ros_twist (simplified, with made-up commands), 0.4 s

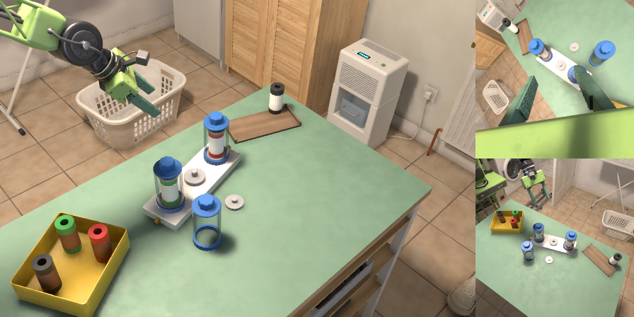R 904 -44 349, 59 -10 -80, -32 -94 -13, 68. Base. Camera 520 -896 1054, 43 58 -69, 82 -58 3

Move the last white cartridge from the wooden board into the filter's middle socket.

twist: {linear: {x: 0.225, y: 0.060, z: -0.057}, angular: {x: -0.08, y: -0.19, z: 0.07}}
gripper: {position: 0.068}
cmd_vel: {linear: {x: 0.000, y: 0.000}, angular: {z: 0.000}}
